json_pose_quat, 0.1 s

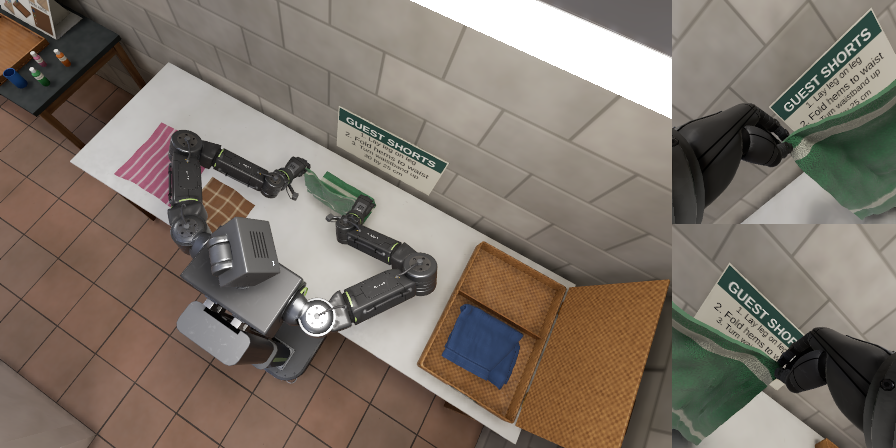R 532 -103 330, 42 2 -91, 91 5 42, 0, tips 14 40 101, 17 51 106, 4 40 102, -10 42 102, -23 43 92. L 533 152 331, 42 -2 -91, -90 5 -42, 0, tips 14 -42 101, 18 -49 106, 3 -39 102, -11 -40 102, -23 -42 92. Base. Camera 9 -280 1583, 30 16 -94, 54 -84 3
{"right": {"position": [0.532, -0.103, 0.330], "rotation": [0.147, 0.672, 0.709, 0.156], "gripper": 0.000, "thumb": [0.014, 0.040, 0.101], "index": [0.017, 0.051, 0.106], "middle": [0.004, 0.040, 0.102], "ring": [-0.010, 0.042, 0.102], "little": [-0.023, 0.043, 0.092]}, "left": {"position": [0.533, 0.152, 0.331], "rotation": [0.148, -0.672, 0.709, -0.158], "gripper": 0.000, "thumb": [0.014, -0.042, 0.101], "index": [0.018, -0.049, 0.106], "middle": [0.003, -0.039, 0.102], "ring": [-0.011, -0.040, 0.102], "little": [-0.023, -0.042, 0.092]}, "base": [0.000, 0.000, 0.000]}

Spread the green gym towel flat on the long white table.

{"right": {"position": [0.531, -0.103, 0.331], "thumb": [0.017, 0.062, 0.088], "index": [0.017, 0.031, 0.097], "middle": [0.004, 0.038, 0.101]}, "left": {"position": [0.532, 0.153, 0.332], "rotation": [0.150, -0.671, 0.708, -0.159], "thumb": [0.017, -0.064, 0.087], "index": [0.016, -0.028, 0.097], "middle": [0.004, -0.037, 0.101]}, "base": [-0.030, 0.000, 0.000]}
